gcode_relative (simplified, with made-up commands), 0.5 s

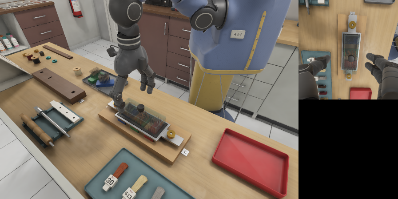R 621 -553 159, 0 0 -100, -81 58 0, 104, tips 0 -64 176, 15 62 178, -15 62 178. Base. Camera 1036 -486 512, -75 -3 -66, -3 100 -1

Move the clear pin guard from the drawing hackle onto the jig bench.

G91 G1 X-0.4 Y16.1 Z-70.4 A0.0 B0.0 C0.0 S103.9
